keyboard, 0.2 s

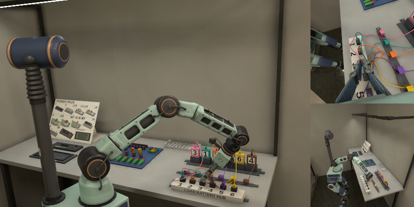R 191 721 1312, -52 82 26, 45 0 89, 6. Base. Camera 1644, -2 26 97, 100 6 0

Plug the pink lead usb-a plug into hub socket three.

> x6
